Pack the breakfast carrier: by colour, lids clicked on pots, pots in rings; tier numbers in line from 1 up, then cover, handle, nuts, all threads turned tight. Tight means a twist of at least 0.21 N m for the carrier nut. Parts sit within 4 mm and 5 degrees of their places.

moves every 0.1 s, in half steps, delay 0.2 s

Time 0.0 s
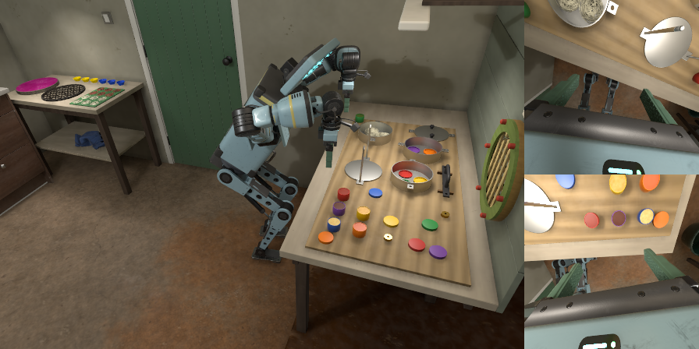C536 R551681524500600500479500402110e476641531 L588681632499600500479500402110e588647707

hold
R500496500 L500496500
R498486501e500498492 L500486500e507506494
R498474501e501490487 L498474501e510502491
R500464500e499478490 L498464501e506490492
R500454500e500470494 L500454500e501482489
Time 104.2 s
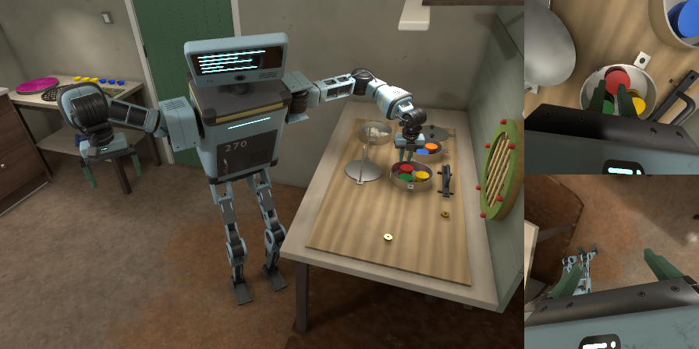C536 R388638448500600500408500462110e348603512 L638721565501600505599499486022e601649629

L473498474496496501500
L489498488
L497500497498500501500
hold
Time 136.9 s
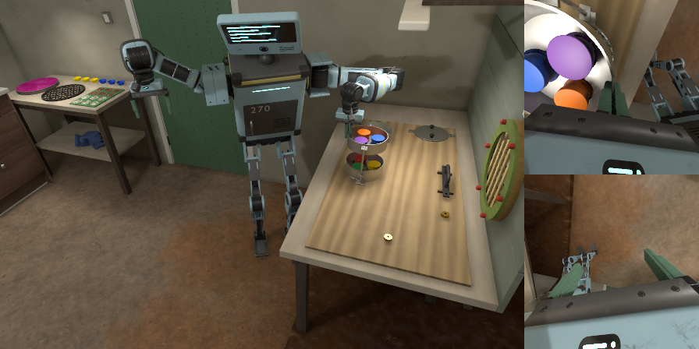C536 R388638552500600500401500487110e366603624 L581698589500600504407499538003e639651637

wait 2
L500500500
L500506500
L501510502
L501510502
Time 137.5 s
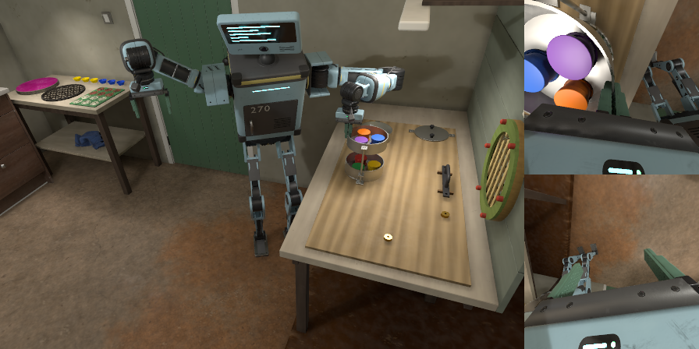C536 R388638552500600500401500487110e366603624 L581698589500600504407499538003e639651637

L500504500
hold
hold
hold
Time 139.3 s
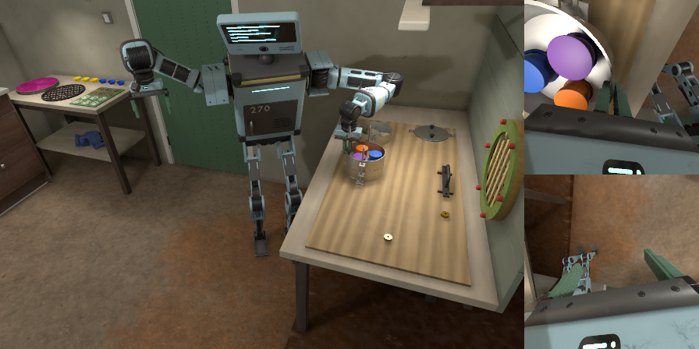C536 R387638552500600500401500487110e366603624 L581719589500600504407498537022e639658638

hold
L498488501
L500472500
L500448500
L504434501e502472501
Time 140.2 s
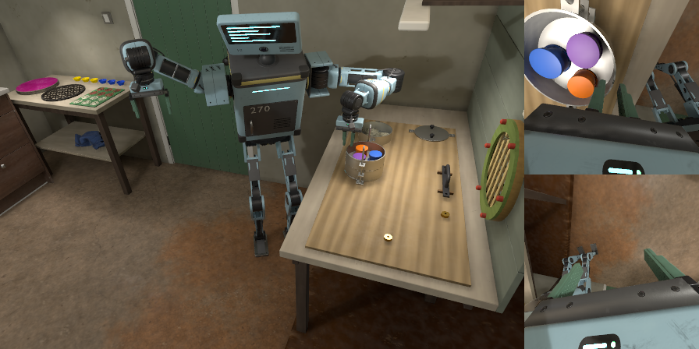C536 R387639552500600500401500487110e366603624 L583705589500600504405499532022e640653641

L594490519500418500500
L598490520498412499500
L598490526498412499500
L593492534499412498500
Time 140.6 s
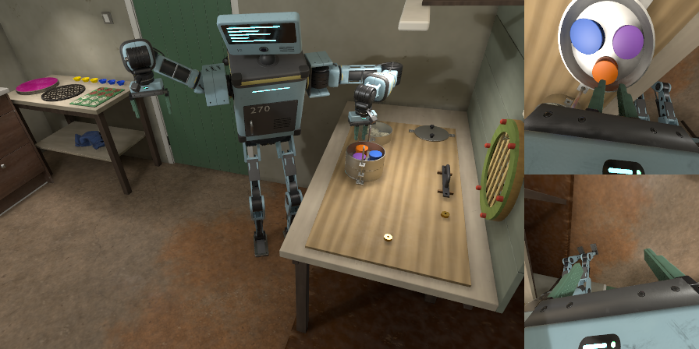C536 R388638552500600500401500487110e366603624 L601702592498600503402499479022e642650659

L590494543499412498500
L587496550499412498500e485492578
L582500559499410498500
L575504565499410498500
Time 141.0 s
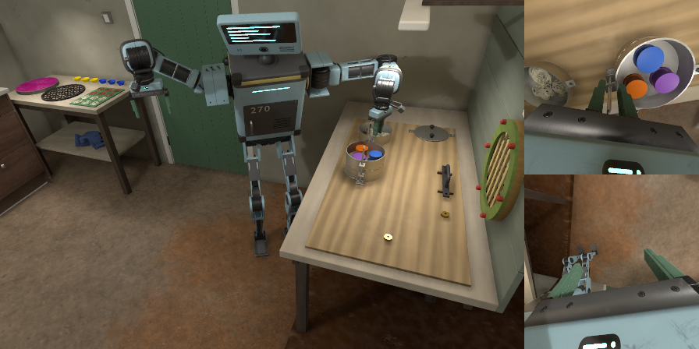C536 R388639552500600500401500487110e366603624 L621700600498600501437499423022e640647677

L568512571499412498500
L561520575499412498500e467490573
L554530579501412498500e466494569
L544536582502412499500e463490565
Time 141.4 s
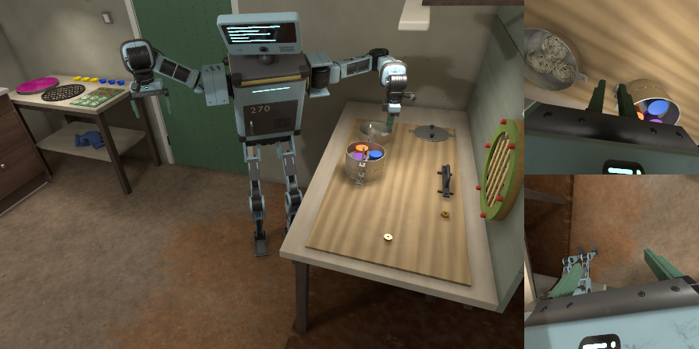C536 R388639552500600500401500487110e366603624 L637702615498600500500500400022e634644694

L538542583502412499500e461490564
L532546585501412498500e461494556
L529544579501418498500e463494549
L527540572501428498500e469496539
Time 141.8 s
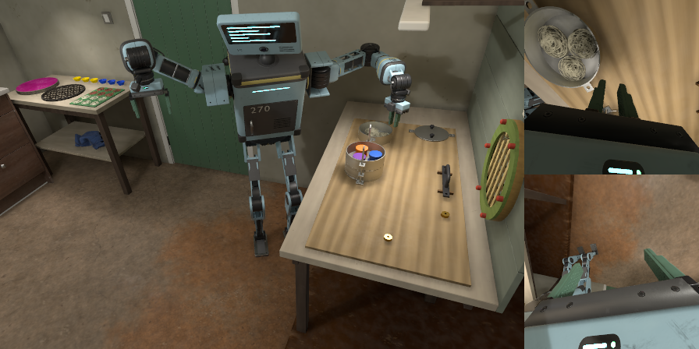C536 R388639552500600500401500487110e366603624 L647711633499600500562501422022e625643708

L519528551499448498500e477498524
L512516530500468500500e487500514
L506508515502484499500
hold
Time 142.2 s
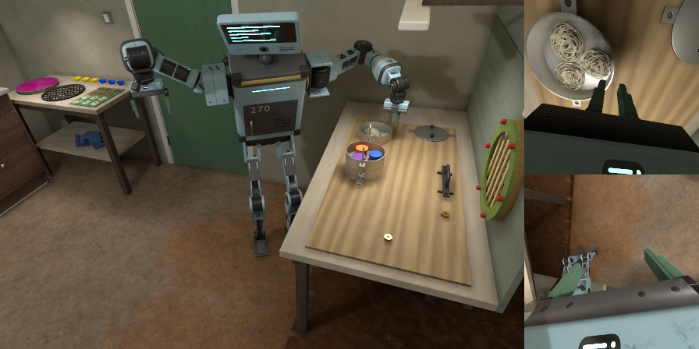C536 R388639552500600500401500487110e366604624 L652718646500600500591500459022e620642714

hold
hold
hold
L500508500
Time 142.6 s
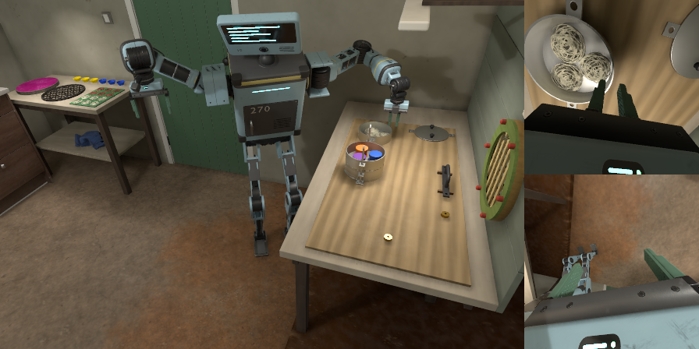C536 R388638552500600500401500487110e366603624 L653719647500600501593500463022e620642714

L500518500498500501500
L502534499
L502546499
L502546499e510514491
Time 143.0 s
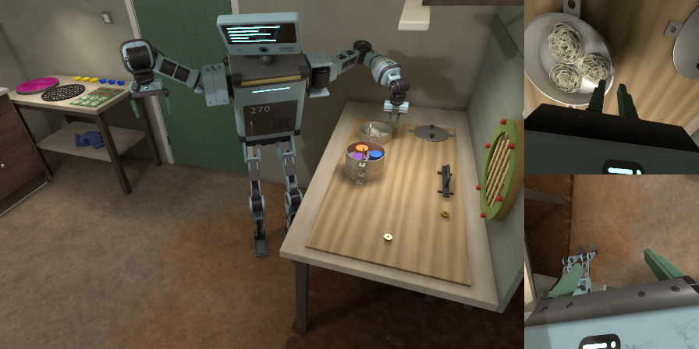C536 R387638552500600500401500487110e366603624 L653723647500600500593500463022e621643713

L502538499
L500526500
L498518501
L500508500
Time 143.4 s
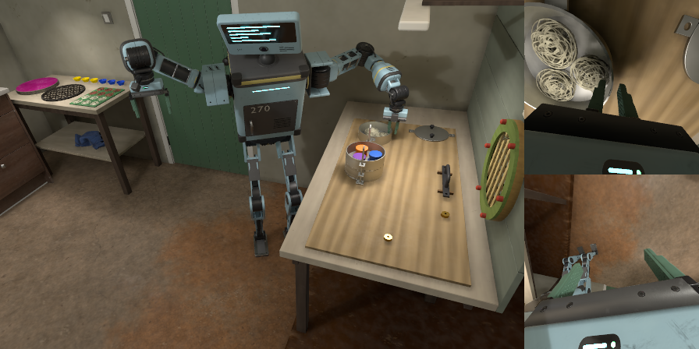C536 R388638552500600500401500487110e366603624 L653731647500600500593500463022e623645711

hold
L500500500
L500500500500500500478
hold
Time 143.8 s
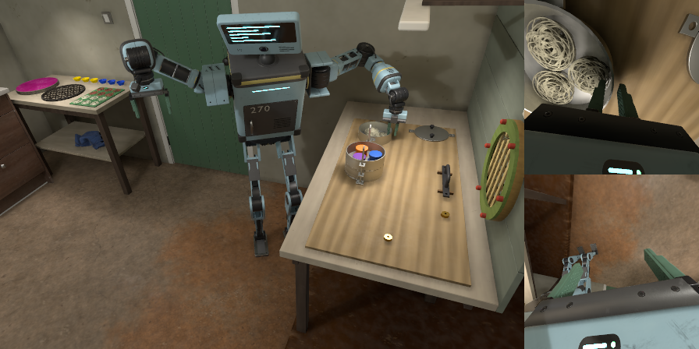C536 R388639552500600500401500487110e366603624 L653732647500600500593500463022e623645711

hold
hold
L500498500
L500488500
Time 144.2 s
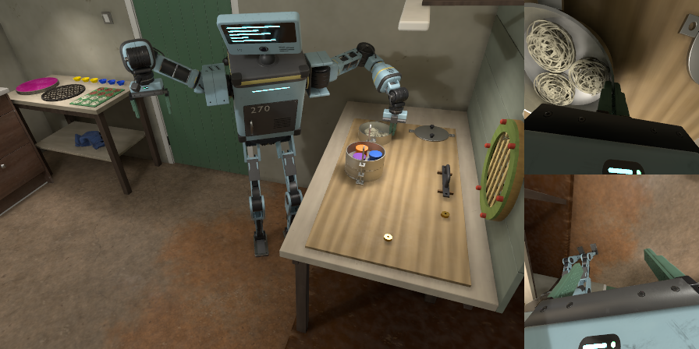C536 R388638552500600500401500487110e366603624 L653732647500600500593500463003e623645711

L499472498
L495448495e490494511
L490424486e490492511
L486410471e498488501
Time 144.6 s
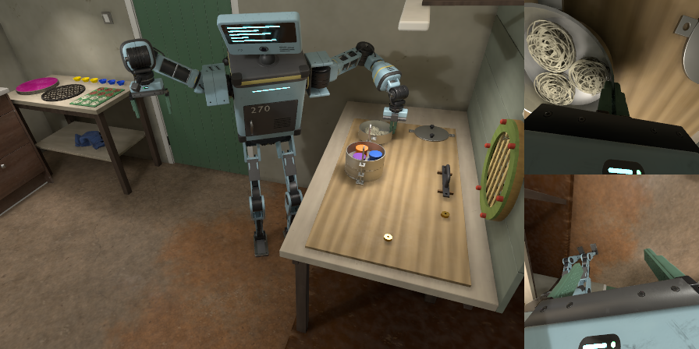C536 R388638552500600500401500487110e366603624 L653726647500600500593499463003e622644712

L481406459501500502500e508490490
L480406454
L480406454
L478406454e522496472
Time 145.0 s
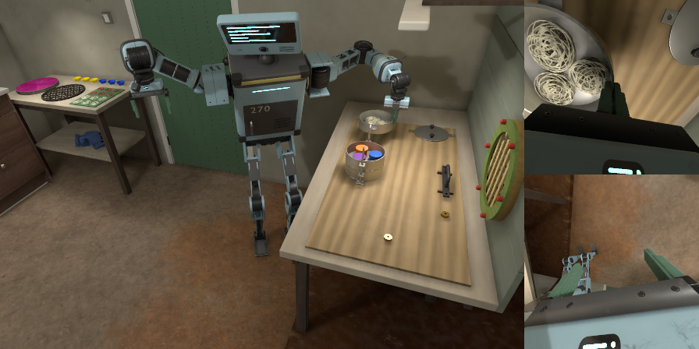C536 R388638552500600500401500487110e366603624 L649706639500600500593500463003e622641711

L478406454e524500467
L477408450e530500457
L476414446e532486448
L472428433e537484435
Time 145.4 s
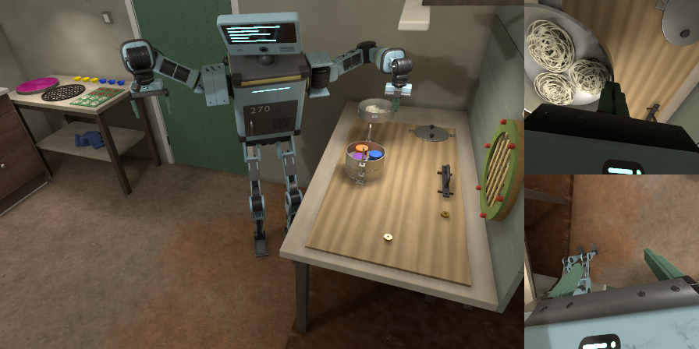C536 R388638552500600500401500487110e366603624 L644686628500600500593500463003e628640704

L465446420e544506416
L460470409
L460488403
L458502403
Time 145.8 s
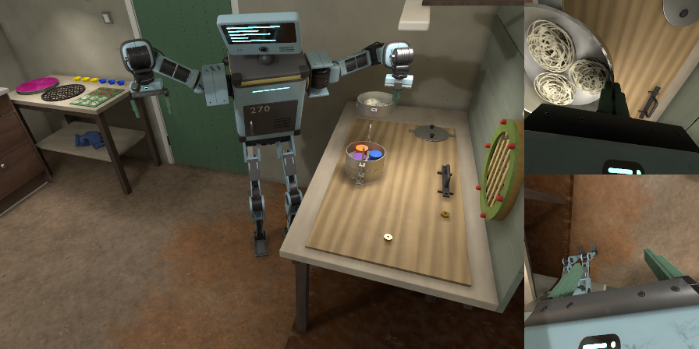C536 R388638552500600500401500487110e366603624 L637674612500600500593500463003e637641686

L456508404
L456516404
L459522405
L461522415
